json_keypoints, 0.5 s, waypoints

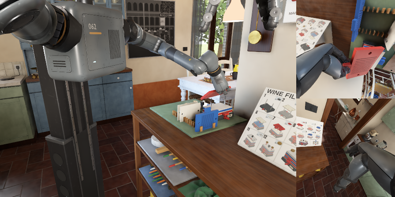R 553 -145 522, 0 0 -100, 100 0 0, 96, tips 17 -13 122, 29 106 123, 6 107 125, -18 107 121. L 489 506 228, 10 91 -41, -49 40 77, 6, tips 17 -38 123, 25 -60 125, 6 -60 124, -13 -54 121. Base. Camera 569 -582 499, -42 86 -30, 90 43 -3
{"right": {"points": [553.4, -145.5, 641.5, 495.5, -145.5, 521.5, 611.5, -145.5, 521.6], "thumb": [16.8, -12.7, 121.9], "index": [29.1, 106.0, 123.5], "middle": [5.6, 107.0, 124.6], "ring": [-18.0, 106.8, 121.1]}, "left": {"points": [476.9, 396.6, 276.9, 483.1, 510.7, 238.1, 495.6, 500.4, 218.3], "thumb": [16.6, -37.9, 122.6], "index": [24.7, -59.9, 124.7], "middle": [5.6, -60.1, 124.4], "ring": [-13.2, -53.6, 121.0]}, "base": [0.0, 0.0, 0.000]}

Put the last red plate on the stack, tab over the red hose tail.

{"right": {"points": [554.0, -145.1, 641.2, 495.9, -145.1, 521.2, 611.9, -145.1, 521.1]}, "left": {"points": [530.7, 463.0, 186.6, 514.8, 582.2, 192.4, 516.3, 581.7, 172.5], "thumb": [21.9, -69.8, 106.0], "index": [22.6, -37.8, 114.8], "middle": [5.6, -47.4, 118.1], "ring": [-13.3, -53.5, 121.0]}}
